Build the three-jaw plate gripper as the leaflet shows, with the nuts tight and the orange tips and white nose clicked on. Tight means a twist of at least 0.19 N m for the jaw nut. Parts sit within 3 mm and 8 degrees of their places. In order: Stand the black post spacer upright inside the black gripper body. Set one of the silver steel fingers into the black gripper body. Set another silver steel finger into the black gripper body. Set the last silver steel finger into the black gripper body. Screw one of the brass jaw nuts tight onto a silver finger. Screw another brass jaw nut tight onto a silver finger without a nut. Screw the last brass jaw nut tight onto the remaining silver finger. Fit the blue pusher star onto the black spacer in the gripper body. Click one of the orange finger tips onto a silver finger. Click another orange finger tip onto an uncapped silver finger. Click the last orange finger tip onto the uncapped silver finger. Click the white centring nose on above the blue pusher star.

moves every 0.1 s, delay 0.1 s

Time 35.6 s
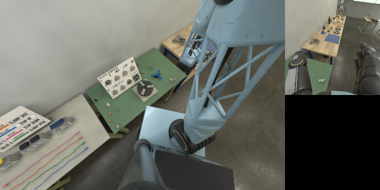C568 R603634390559537572579496438153t500408676i530590678m500590678r470590678e539504298

hold
Ri500503499r500503499
Ri500513494r500513494
Ri500520490r500520490
Ri500528483r500528483
Ri500522485r500522485
Ri500512491r500512491
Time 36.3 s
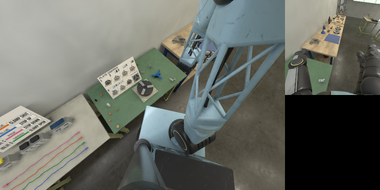C568 R603634390559537572579496438153t500407676i530615665m500590678r470615665e539504298

Ri500506495r500506495
Ri500503497r500503497
hold
R500499500t500504500m500497500
R500498500t500507500m500493500
Rt500510500m500490500
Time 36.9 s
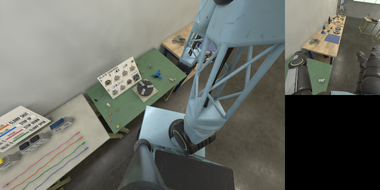C568 R603634390559537572579496438153t500408676i530621660m500589678r470621660e539504298

Rt500510499m500490499
Rt500510499m500490499
Rt500508500m500490500
Rt500507500m500490500
Rt500506500m500489500 B500500502
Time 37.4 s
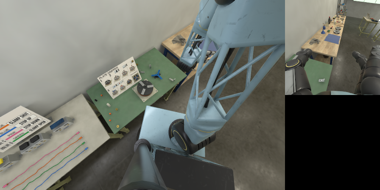C568 R603633390559537572579496438127t500423676i530621660m500573678r470621660e539503297

Rt500507500m500489500 B500500510
Rt500507500m500488500 B501500521
Rt500508499m500488500 B502500533
R499500500t500508500m500488500 B502500543
R499500500t500509500m500489500 B502500553
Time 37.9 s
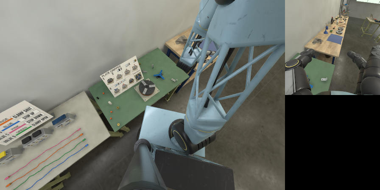C568 R603633390559537572579496438101t500432676i530621660m500556678r470621660e539503297

Rt500509500m500489500 B503500561
R498499500t500509500m500488500 B504500568
R499500501t500509500m500488500 B504500573
Rt500509500m500488500 B503500576
Rt500510500m500489500 B503500578
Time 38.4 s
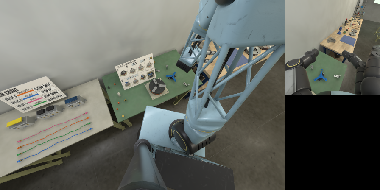C568 R602633390559537572579496438072t500444676i530621660m500539678r470621660e539503297

Rt500511500m500495500 B504500578
Rt500512500m500496500 B504500577
Rt500512500 B503500573
Rt500512500m500498500 B503500567
Rt500501500m500498500 B503500560
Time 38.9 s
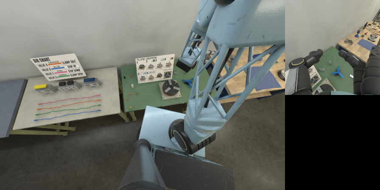C568 R602634390559537572579495438046t500459676i530621660m500529678r470621660e539503297

Rt500506498i500502498m500489497r500502498 B503500552
Rt500502499i500504496m500499500r500504496 B502500543
R501500499t500505500i500504496m500502501r500504496 B502500532
Rt500504501 B501500521
R502500500 B500500510
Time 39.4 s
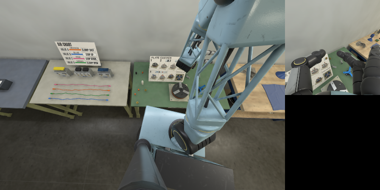C568 R602633390559537572578495438035t500466675i530620661m500525678r470620661e539503297

R502500500t500503500m500501500
hold
Rt500501500
hold
hold
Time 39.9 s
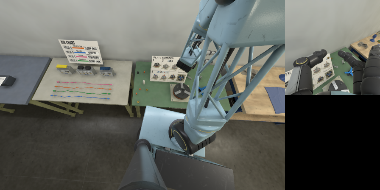C568 R603633390559537572579496438034t500470676i530620661m500527678r470620661e539503297

hold
R500501500
R500503500499500500500
R499505501498499500500
R498507501498498501500
R498509501497498501500e505501505
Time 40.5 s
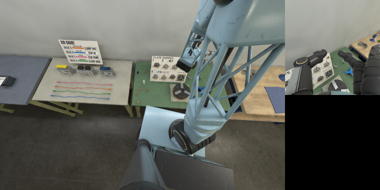C568 R602635390558538572579495439034t500470676i530620661m500527678r470620661e539504298

R498512501496498501500e506502506
R497514502495498501500e506503507
R496517502495497501500e506503508
R495518501494496502500e507503509
R495520501494496502500e508504510
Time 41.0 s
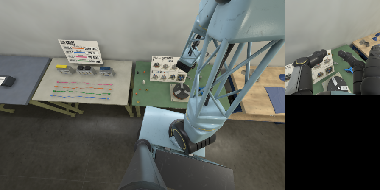C568 R601641391555543571581492442034t500470676i530620661m500527678r470620661e541505302

R495521500493496502500e509504511
R494524500493496502500e511504512
R493524499492496503500e512504511
R493526498492495504500e513505511
R493525498492495504500e514505510
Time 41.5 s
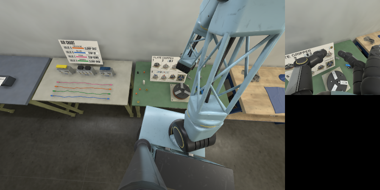C568 R597653391549554569585488449034t500470676i530620661m500527678r470620661e546508308

R493526497492495504500e516506511
R492526497492495504500e517505511
R491525497492494504500e518505511
R491525496492494504500e518505510
R491524495492494505500e519506509
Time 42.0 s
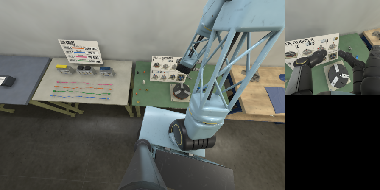C568 R593667390539566565590488459034t500470676i530620661m500527678r470620661e553511314

R490523495492495505500e520505508
R490521495493495505500e521505508
R490521494493495505500e521506507
R490519494493494505500e521506506
R490516495494495505500e520505505
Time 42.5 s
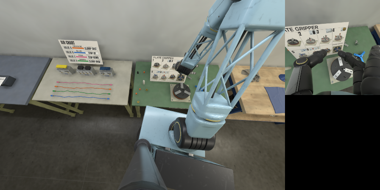C568 R587679387528576558594490468034t500470676i530620661m500527678r470620661e563514319

R491515495495495505500e520505505
R491514495495495505500e519505504
R492512496496496504500e518505503
R492509496497496504500e517504502
R493509496497497504500e516504501
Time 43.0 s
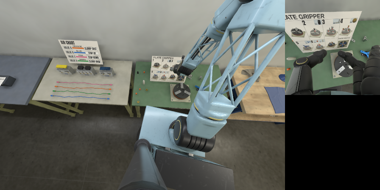C568 R582687385517583553597495477034t500470676i530620661m500527678r470620661e572517322

R494507497497497503500e514504501
R495506498497497503500
R495504498
R496504498499498502500
R497503498
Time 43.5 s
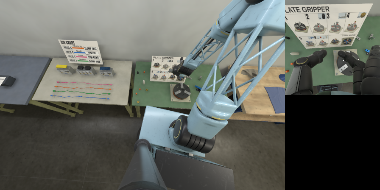C568 R579690383510586550598499482034t500470676i530620661m500527678r470620661e577519322

R499501499499499501500
hold
R500500500
hold
hold
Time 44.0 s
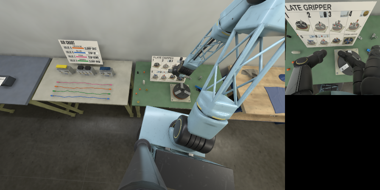C568 R578691383508587549599500483034t500470676i530620661m500527678r470620661e579519323

R491498499
R479496499
R464497499500499500500
R455500498
R449502498500499499500
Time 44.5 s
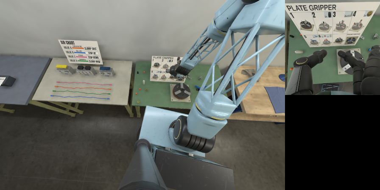C568 R570690383508587549599500484034t500470676i530620661m500527678r470620661e573518323

R446503500500499499500
R445504502500498499500
R445505503
R445506505500498500500
R445507508500498500500
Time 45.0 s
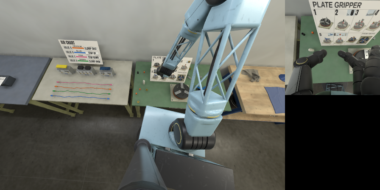C568 R543692384508587549599499486034t500470676i530620661m500527678r470620661e552520327

R447509511500497499500
R449511514
R451513518500498500500
R452514522501497500500
R456516526501497499500
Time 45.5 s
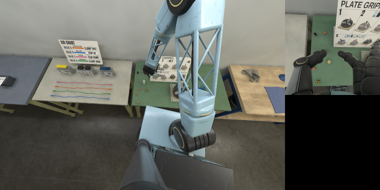C568 R516697390507587549599498490034t500470676i530620661m500527678r470620661e531526331

R459519529500498499500
R463521533500498500500
R468522537501497500500
R474523541501497500500
R479524543
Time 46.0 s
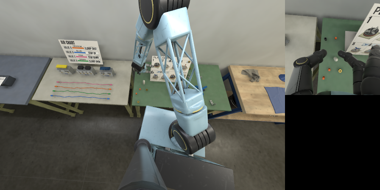C568 R496707407505586550600497494034t500470676i530620661m500527678r470620661e514539337

R483527543500498500500e476536515
R487531541500498499500e479539517
R492538533501498499500e489542522
R496544523e500544526
R500546512e508542527
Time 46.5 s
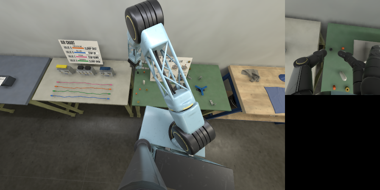C568 R487723427505586550600496498034t500470676i530620661m500527678r470620661e501559346

R501543504e512537525
R501536500e512530520
R502529500e510525515
R503520500e508518511
R502513500e506511507
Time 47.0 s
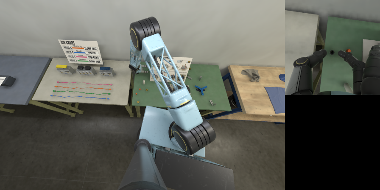C568 R487743431505586551600495498034t500470676i530620661m500527678r470620661e503577356

R500506500e504505504
Re503502502
hold
hold
hold
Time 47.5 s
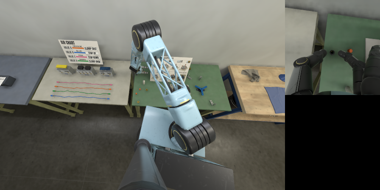C568 R487746431505586551600496498034t500470676i530620661m500527678r470620661e505580358

hold
R501503500500499502500
R501505501500498503500
R502506501499497504500
R501505502500497504500
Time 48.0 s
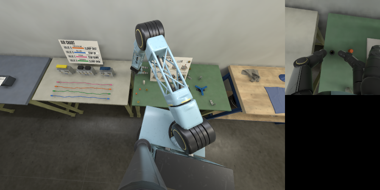C568 R487748431502586551600498500034t500470676i530620661m500527678r470620661e508581359

R501505501500498504500
R501505501
R501505501500499501500
R500506500
R501506500
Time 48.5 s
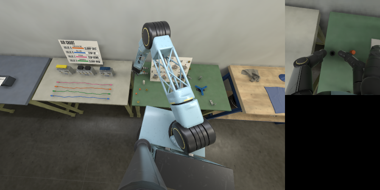C568 R487751432497586551600502503034t500470676i530620661m500527678r470620661e517584364

R501506500
R501505500
R500505500
R500506500
R500506500
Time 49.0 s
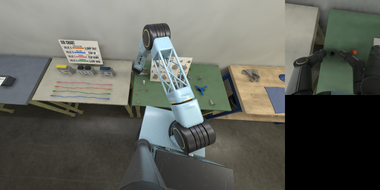C568 R488754432497586551600502503034t500470676i530620661m500527678r470620661e518587365

R500506500
R500505500
R500505499
R500503500
R501503500
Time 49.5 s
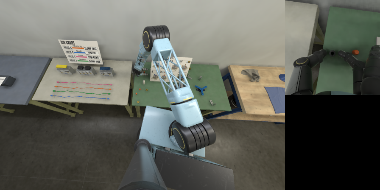C568 R487757432497586550600502503034t500470676i530620661m500527678r470620661e518590365

R501503500
R501504500
R500503500
R500500500
hold
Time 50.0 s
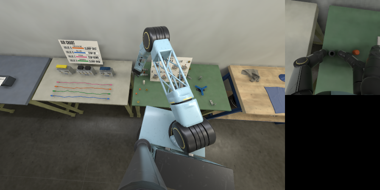C568 R488758432497586551600502503034t500470676i530620661m500527678r470620661e518591366

Rm500501500
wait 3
R499495499500502497500
R499491499500504494500t500502500m500499501
R497491499500503495500t500505500m500496500
Rt500505500m500495500
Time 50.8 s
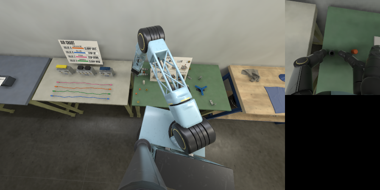C568 R487756432502586550600497500033t500471676i530620661m500527678r470620661e511589363

Rt500505500m500494500
Rt500505500m500495500
Rt500505500m500495500
Rt500505500m500495500
Rt500505500m500495500
